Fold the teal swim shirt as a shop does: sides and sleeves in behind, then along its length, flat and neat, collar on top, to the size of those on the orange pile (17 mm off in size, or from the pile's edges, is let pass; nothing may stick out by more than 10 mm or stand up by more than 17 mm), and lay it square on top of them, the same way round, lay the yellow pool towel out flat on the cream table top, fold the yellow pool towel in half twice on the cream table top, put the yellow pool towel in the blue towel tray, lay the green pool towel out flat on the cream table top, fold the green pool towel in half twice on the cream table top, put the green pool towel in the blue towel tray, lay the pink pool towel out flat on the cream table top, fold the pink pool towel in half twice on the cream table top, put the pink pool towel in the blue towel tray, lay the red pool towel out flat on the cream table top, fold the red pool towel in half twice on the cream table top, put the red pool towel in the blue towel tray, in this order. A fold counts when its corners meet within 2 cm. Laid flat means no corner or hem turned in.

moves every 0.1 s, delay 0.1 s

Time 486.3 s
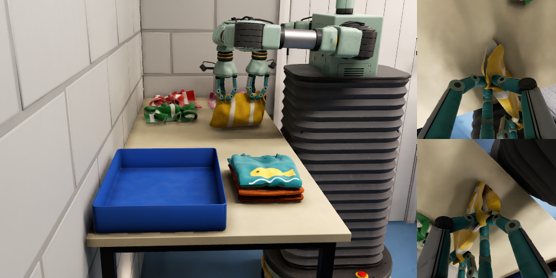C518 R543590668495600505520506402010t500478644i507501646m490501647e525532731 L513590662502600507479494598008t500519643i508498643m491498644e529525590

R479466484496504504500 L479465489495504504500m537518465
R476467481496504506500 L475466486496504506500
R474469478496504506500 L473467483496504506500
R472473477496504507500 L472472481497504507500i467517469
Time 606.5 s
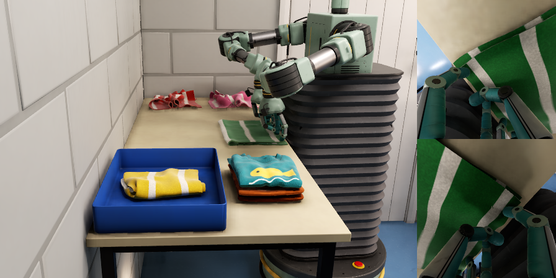C518 R555620675512599501599488509055t500522616i537521647m463521647e522547738 L558620634512599501401512492055t500478617i537479647m463479647e553555564

Rt500500498 Lt500500497
Rt500500497
R501499501
R501494501 L500494501
R500488501500501500500 L499488500
R499483501e498485501 L499483500
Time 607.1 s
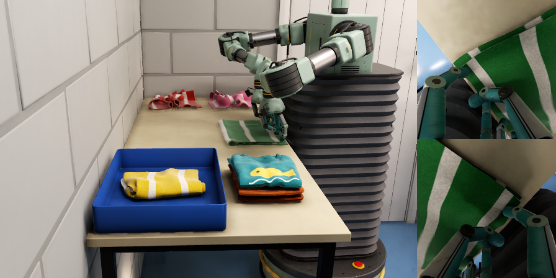C518 R555620675512599501599488509055t500522614i537521647m463521647e522547738 L558620634512599501401512492056t500478614i537479647m463479647e553555564

R499481500 L499481500t500500501
R499486500t500500501 L500486501
R500491500 L500491501t500500501
Rt500500501 Lt500500502
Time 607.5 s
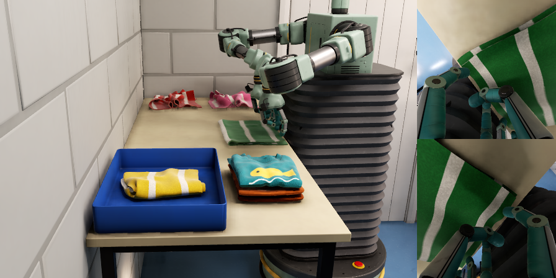C518 R554615675512599501599488508055t500522614i537521647m463521647e521543738 L558615634512599501401512492056t500478615i537479647m463479647e552552564

R501498501t500500502
Lt500501502
Rt500500502
Rt500486515i488493500m513493500 L501499500500499501500t500514514i486508500m514508500
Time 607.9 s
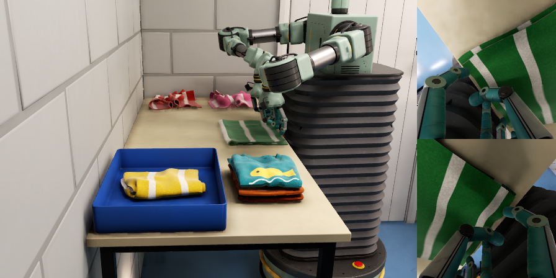C518 R554615675512599501599488508055t500522616i537521647m463521647e521542738 L558615634512599501401512492055t500478617i537479647m463479647e552552564

R500498501500497500500t500450529i493496500m507496500 L499497499t500549529i493504500m507504500
R500496500499495500500t500450526 L497495498500498501500t500550526
R499495500499492500500t500463516 L495493498500497501500t500538515
R500494500499490501500t500482504 L494492497500496501500t500518504
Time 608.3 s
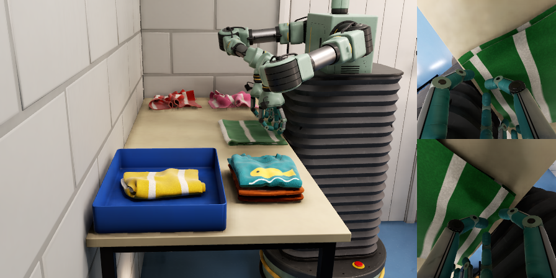C518 R554614675512599501599488510040t500484643i530517647m470517647e521542738 L557614634512599501401512491039t500516643i529483647m471483647e552551564

R499493500498488501500t500491502 L493492496499496501500t500509502
R499492500498487501500t500496499 L492491495499496501500t500504500
R499491500498485500500t500498499 L491490495499495501500t500502499
R499491500498484500500 L490489495499495501500
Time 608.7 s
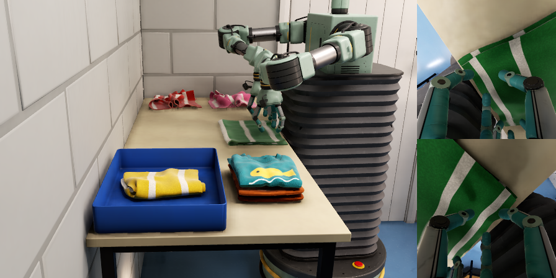C518 R554613675512599501597489522053t500466647i530517647m470517647e521539737 L555612632511599501401511487053t500534647i530483647m470483647e553549562

R499491499498483501500 L489489495499494501500
R499491498498482501500 L488489495499494501500
R499490498498481501500 L488489494499494502500
R498490498498480500500 L487489494500494502500
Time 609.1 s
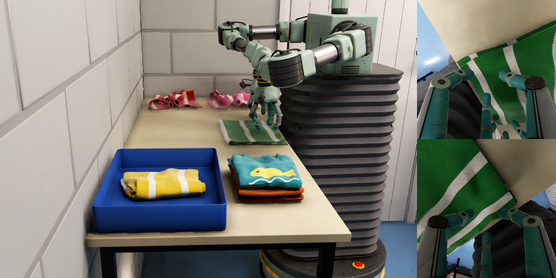C518 R553610674511599501591490540053t500466647i530517647m470517647e520535737 L551609631510600501402510480053t500534646i530483647m470483647e553547561

R498491498498479500500 L487491494500493502500
R499492498498478500500 L486493494499493501500
R499492497497478501500 L486495494499492502500
R500493497497477501500 L485496494499492502500
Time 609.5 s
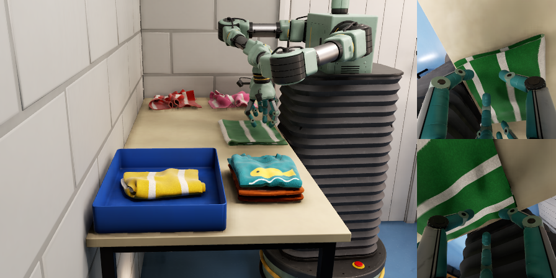C518 R552607674510599501580491560053t500466647i530517647m470517647e520531735 L547606628508600501404508474053t500534646i530483647m470483647e554545559

R500495497497477501500 L484497494499492502500
R501496496498476501500 L483498494499492502500
R501498496498475501500 L482499494499492502500
R502498495498475501500 L482499495499492503500
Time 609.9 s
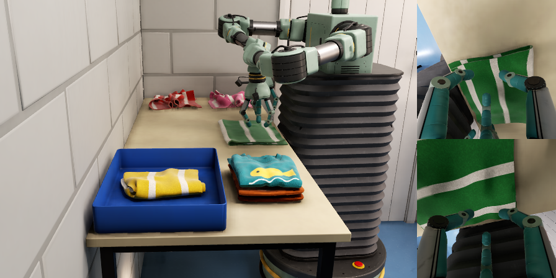C518 R552606672509600501562494578053t500466647i530517647m470517647e520528734 L541606626506600500406506465053t500534646i530483647m470483647e555544558

R502499494498475501500 L482499495500492503500
R502499493498475501500 L482498495500492503500
R502499491498474501500 L482499495500491502500
R502499490498474501500 L482499495499491502500
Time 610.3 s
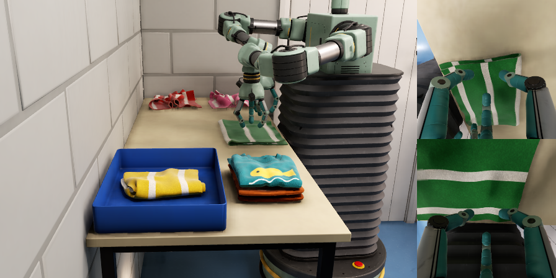C518 R552606670508600501538496592053t500466647i530517647m470517647e520525730 L535606624503600501410503457053t500534646i530483647m470483647e555544558

R502499489497475501500 L483499495499491502500
R502499488497475501500 L484498496499492502500
R502499487498475501500 L485498496499492502500
R503499485498475501500 L486498497500492502500
